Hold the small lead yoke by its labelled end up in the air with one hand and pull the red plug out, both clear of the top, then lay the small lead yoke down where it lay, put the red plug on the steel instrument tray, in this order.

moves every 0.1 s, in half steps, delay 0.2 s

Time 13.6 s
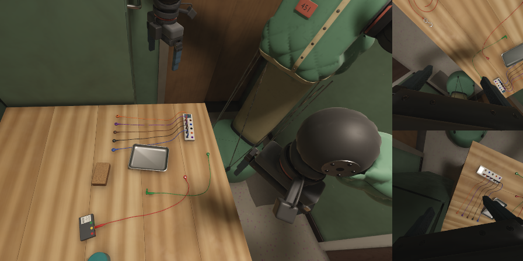C554 R495601390500600500571500429110e461562510 L558597281500600500429500571110e681566260

R502498500 L502498500
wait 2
Re500498492 Le493498503
Re501492494 Le493492503
Re501488494 L504498501e495488503
R504500501e501488494 Le495490503
Re501484494 Le495486503
Re503482495 Le495484505
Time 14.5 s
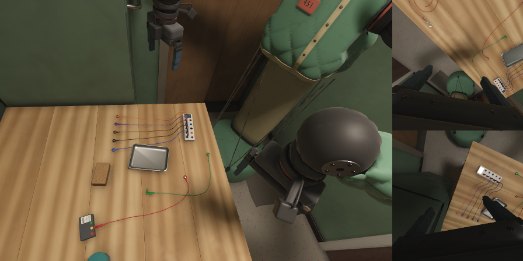C554 R495601390500600500571500429110e461560510 L558597281500600500429500571110e681564260

Re503480495 Le495482505
Re503478495 Le495478505
Re503478495 L502500502e495478505
Re503478495 Le495478505
Re503478495 Le495478505
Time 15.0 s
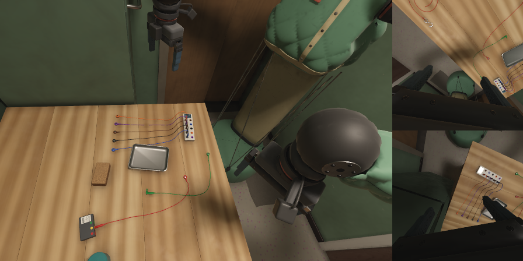C554 R495601390500600500571500429110e462554511 L558597281500600500429500571110e682558261

Re504478493 Le495478505
Re504478493 Le495478505
Re504478493 L502496500e493478505
Re504476493 Le492478507
Re504476493 Le492478507
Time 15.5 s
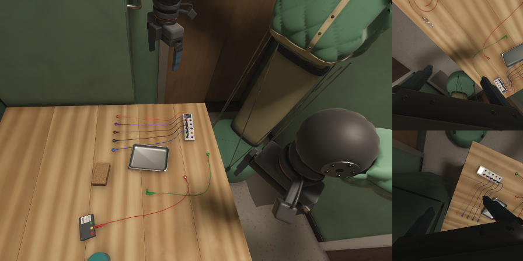C554 R495601390500600500571500429110e463547512 L558598281500600500429500571110e683551262

R502496502e502480492 Le493482505
Re502486492 Le491486504
Re502490490 Le491490504
Re500492490 L502494500e491490504
Le491494502
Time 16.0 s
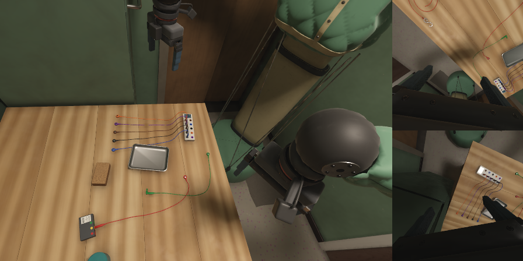C554 R495601390500600500571500429110e464540512 L558598281500600500429500571110e684545263

hold
hold
hold
hold
hold
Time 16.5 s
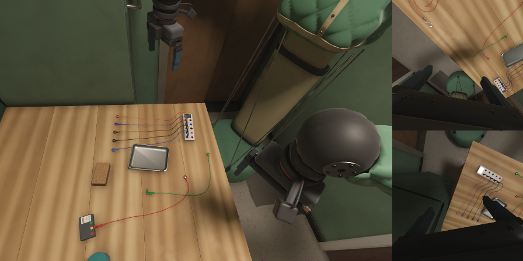C554 R495601390500600500571500429110e465538512 L558597281500600500429500571110e684543264

R516500493493498503487
R532506482487496505475
R554514469480494508500
R568520460474492509488
R578522451466492507500
R581518448462492504487
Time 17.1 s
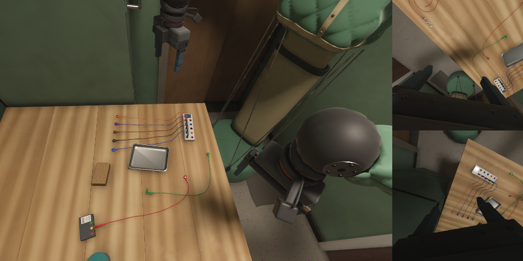C554 R501603386497600492573496431085e465541511 L558597281500600500429500571110e684543264

R581516446461494502500
R575512445462498498500
R573508444463500492500
R567504445464502488500
R561502444463504484500
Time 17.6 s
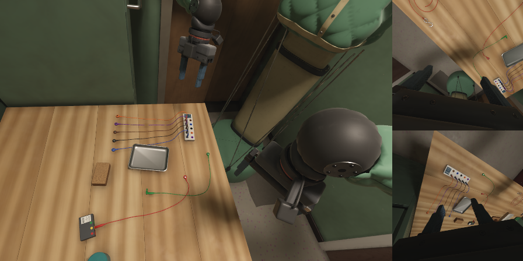C554 R521608372495592460576478439060e469554508 L558597281500600500429500571110e684543264

R555500444463508480500
R547496445466510476500
R539494443467512472500
R531492441470516469500
R521490441473520465500
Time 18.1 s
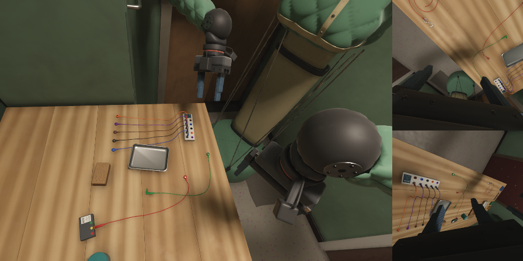C554 R536609357506575434567448447060e476568506 L558597281500600500429500571110e684543264

R512490437474524460500e542560485
R503492437477526456500e545562479
R490492434482530451500e553570475
R480496430487532448500
R467496427491536447500
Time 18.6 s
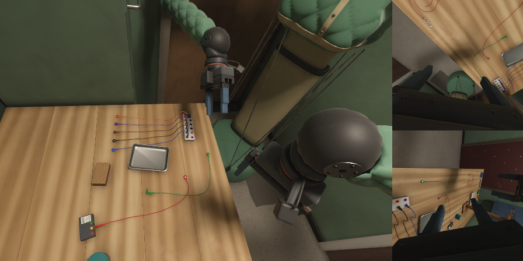C554 R541607341513554417535419453060e487584504 L558597281500600500429500571110e684543264

R456502429497538446500
R445508431503540447500
R436512429508540446500
R434516435511538451500
R438518446513534460500
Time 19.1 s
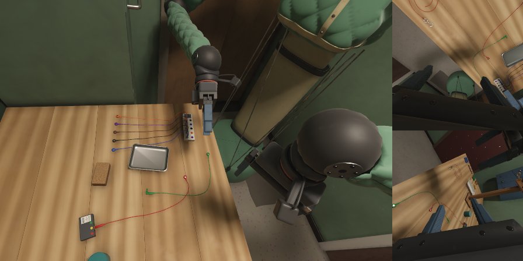C554 R532608322508544411478413455060e504603493 L559597281500600500429500571110e684543264

R452516459513526470500
R465508474509518479500
R482502490504508491500
hold
R499498504500500500500
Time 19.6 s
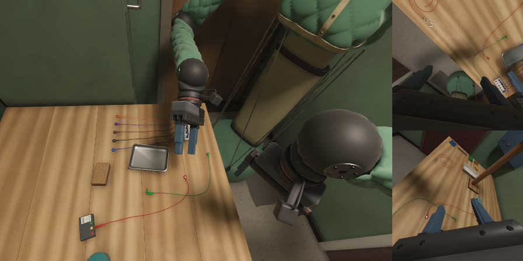C554 R518612308501551414440432458060e513611479 L559597281500600500429500571110e684543264

hold
R498498500500502498500
R488502491504506493500
R472510480509512486500
R448520466515520477500
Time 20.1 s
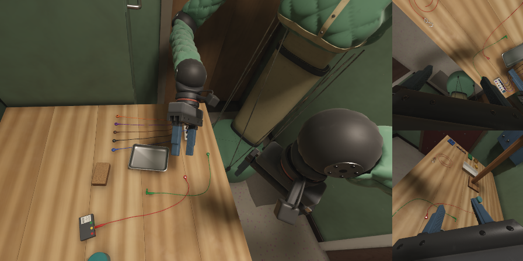C554 R517613307501552415438433459060e513612478 L559597281500600500429500571110e684543264

R432530455521526468500
R423538449528528465500
R417538447530528466500
R415542449532528468500
R414544453535524473500
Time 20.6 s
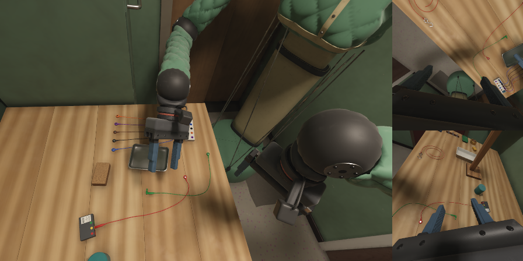C554 R503620297499565424418456463060e514611462 L558597281500600500429500571110e684543264

R413544457536520475500
R413544459535516479500
R412546463534512485500e484430376
R411544466535506489500e485418370
R413540475533496497500e485406370
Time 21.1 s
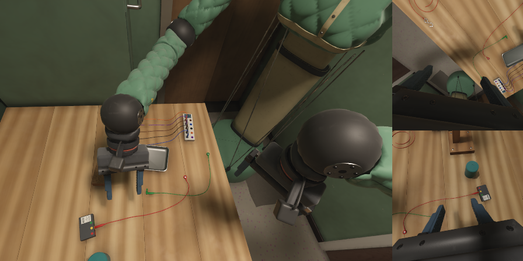C554 R480633284505585447405489472060e509600435 L559597281500600500429500571110e684543264

R416534482530486502500e489398371
R435524490522486505500e497408391
R458514497513488505500e504428415
R477504503507492506500
hold
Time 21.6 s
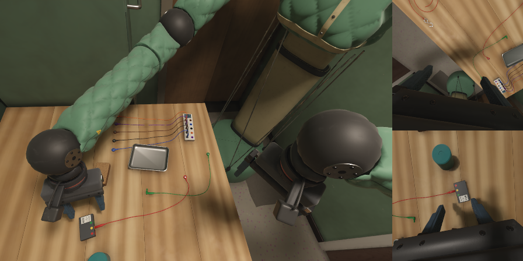C554 R459644276511596473406501467060e505579408 L558598281500600500429500571110e684543264

hold
hold
R502512498
R505528497
R507538495
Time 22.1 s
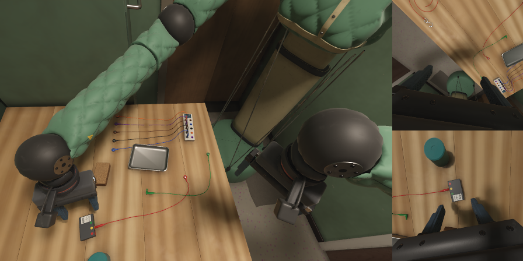C554 R456645276509597476407500463060e504576405 L559597281500600500429500571110e684543264

R508540493
R507532495
R504520501
R503508503
hold
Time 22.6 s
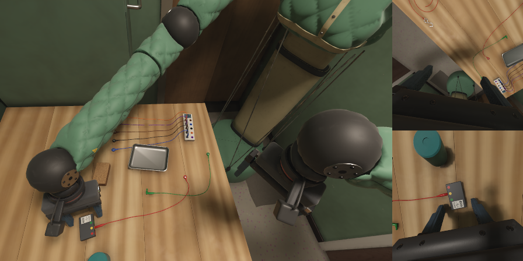C554 R457655274509597476407500463060e508574399 L559597281500600500429500571110e684543264

hold
R501494504500500500460
R501496504500500500460
R503494505500500500460
R503494507500500500460
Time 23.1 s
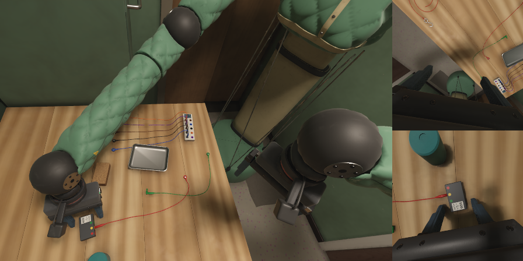C554 R457656273509597476407500463060e509574398 L559597281500600500429500571110e684543264

R501494506498500500463
hold
hold
R503494505500500500500
hold
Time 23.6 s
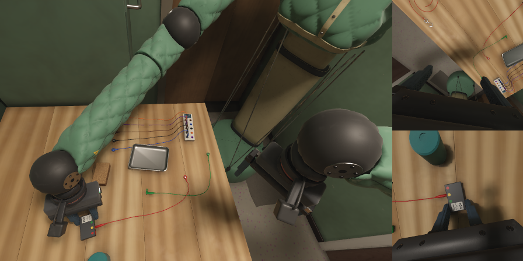C554 R457657273509597476407500463034e509574398 L559597281500600500429500571110e684543264

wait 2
R501476504 L483502502503500505480
R502456502498500498500 L464508498508498510460
R509434504495496493500 L440516495513498515460
R523424509490492488500e494502509 L420522493518498520460
R536438514484488480500 L408528492521498525473
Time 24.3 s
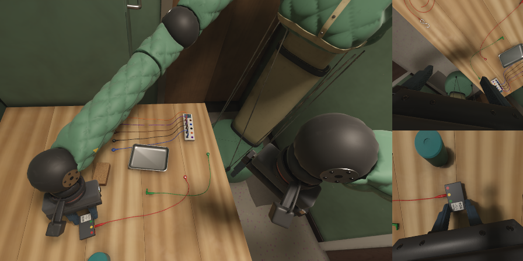C554 R457653273509597476407500463034e508575400 L555599280497600503429496570098e682544264

R550458515479484473500 L400528491523496527471
R552470515475480472500 L398528488523496527500
R554472516475480472500 L398528488523496527500
R552474517477482473500 L398528488523498527500
R548474516479484473500 L396528488524498530500
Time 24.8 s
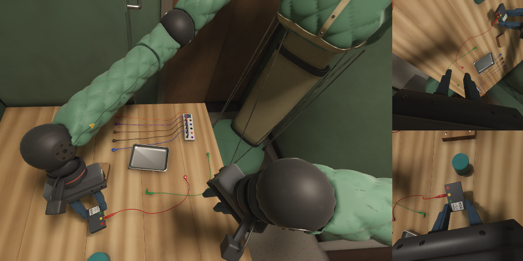C554 R467639276529589465413509452034e506583411 L531606277476595522431468565028e671554268

R534480513484488478500 L396528490522496529500
R523484509489492485500 L399530494521496527500
R511492506 L411538505516496520500
R505496505498498498500 L428542513511498515500
L449538520506498510500
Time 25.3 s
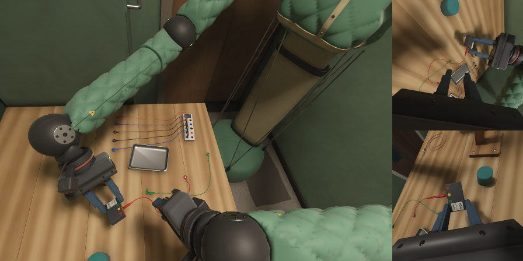C554 R477634279551574456422517439034e508589416 L504614273454579540441439553028e654566276

L472526516
L489510512
hold
R502496502
L500498502
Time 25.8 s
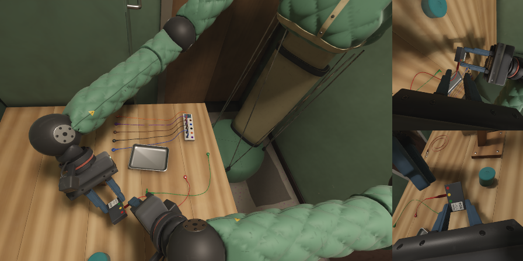C554 R478634279552574457423518438034e508589417 L492623276448574544445432549028e644572282

hold
hold
R501494504 L501494504
L501492506
R501494506
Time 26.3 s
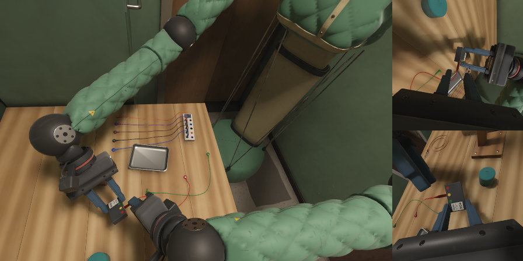C554 R478634279552574457423518438034e508589416 L492623276448574543445433549028e644572282

hold
hold
hold
L494506507
R502496502 L491516512
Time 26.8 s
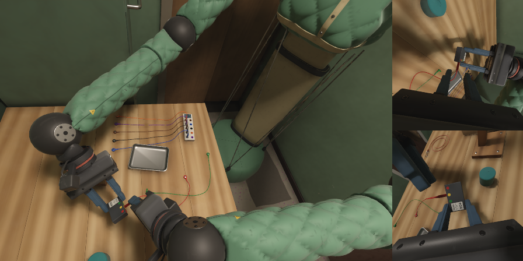C554 R478634279552574457423518438034e508590417 L492623277448574543445433549028e644572282

L486520517
L486520517
L486518515
L492512510500500500500
L494504509
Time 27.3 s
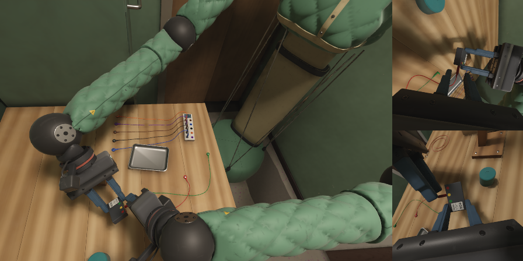C554 R478634279552574457423518438034e508590417 L489628280448574543445432549028e642574284

hold
hold
L502496502500500500472
hold
hold
hold
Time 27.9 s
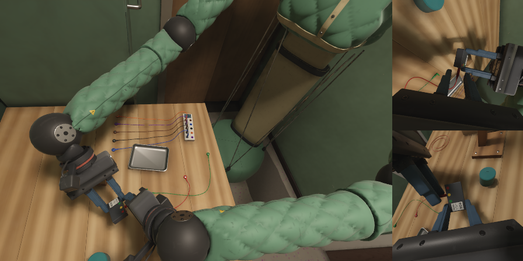C554 R478634279552574457423518438034e508590417 L488629280448574544445432549028e640575285

hold
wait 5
L507494508
L514494513
L520492519
L524490522
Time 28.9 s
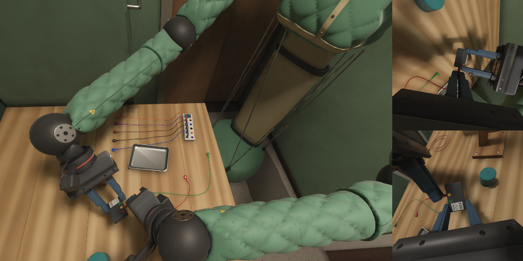C554 R478634279552573457424518438034e508590417 L488629281448574543445432549004e641575285

L526490522
L524490522
L515492514
L507496508
L501498504
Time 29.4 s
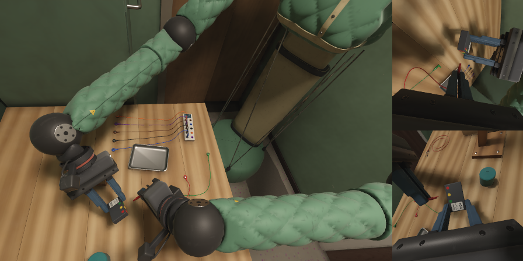C554 R478634279552574457423518438034e508590417 L494628286448574544445432549004e648576283

hold
R499496504
R495498503502502502500 L500498508496504499500
R488502499505504507500 L502500521490510500500
R477508495510508512500 L500504537480520500500
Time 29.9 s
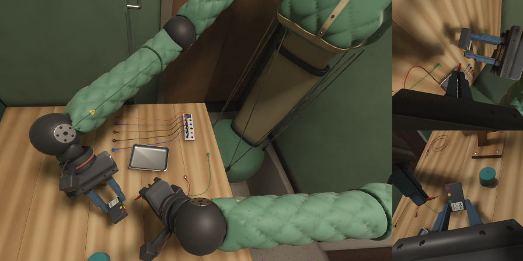C554 R478634279552574457423518439034e508589417 L495628286448574544445432549004e648576283

R465514492516512520500 L501510553470530498500
R457518493519516525500e496460452 L500512566462536496500
R451520491521518527500 L503514572458540497500
R451522491523518527500 L503512572458540497500
R449518489522518529500 L503512572458542495500
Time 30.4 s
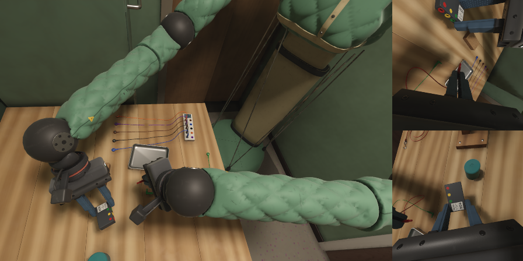C554 R470638277536586462415513448034e506585413 L495631298459584535459448575004e645573282

R455530492519516527500 L501512572460542495500e446488511
R464550494516514522500 L501512570460540497500e446490513
R478556499511510515500 L499518569460540497500e446492515
R493544503 L499526561462536496500
R501532506 L502536549472528496500
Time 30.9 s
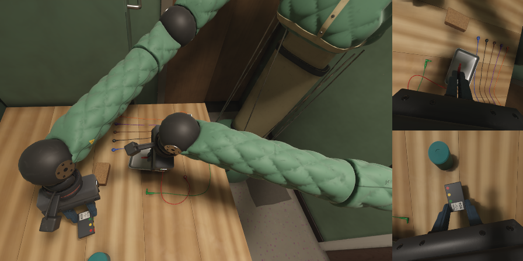C554 R458649274511596475407501462034e506576403 L495635316471595514492483598004e636569282

R503520507 L500536529484516499500
R503512505 L501530513
L501514504
hold
hold
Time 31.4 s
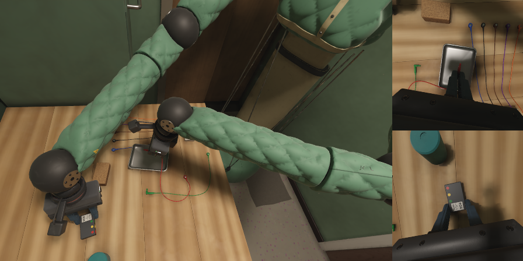C554 R457656274509597476407500463034e509575399 L495644324474597502509500600004e628568285

hold
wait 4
R503494503500500500526
hold
hold
R501494504
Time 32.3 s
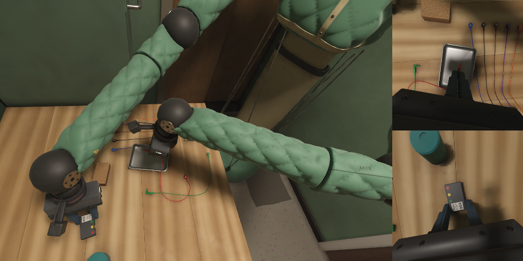C554 R457656274509597476407500463034e509575399 L495644324474597503509500600004e628569285

hold
hold
R501486506 L500504502
R500472508 L500516502
R495450513 L502528502
R492426517 L500536502
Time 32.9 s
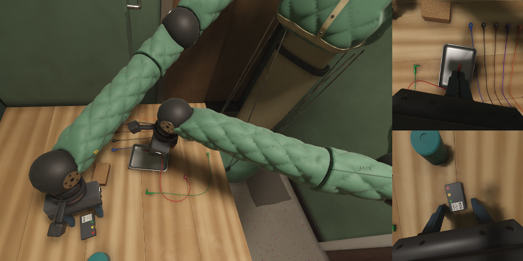C554 R457656274509597476407500463060e509575399 L495644324474597503509500600004e628569285

R483412513 L500536500
R478414499e490456469 L502528502
R476426489e500448451 L502520500
R483452482 L502516500
R488474487 L502510498
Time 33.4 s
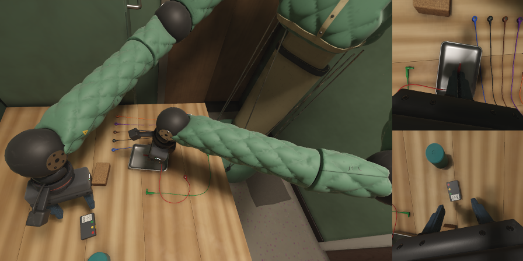C554 R453638276509597476407500463060e502573405 L494653324474597503509500600004e628572288

L502502500
R502494502
hold
hold
R501496504
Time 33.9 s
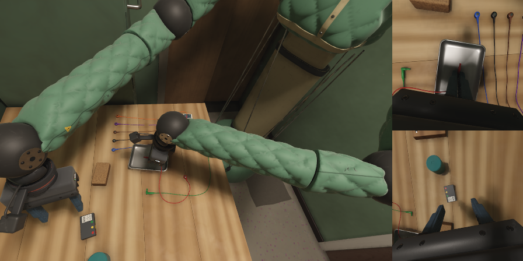C554 R451632272509597476407500463060e502569401 L494656324474597503509499600004e627573288

hold
hold
L502498500
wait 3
L502496502498500500519
hold
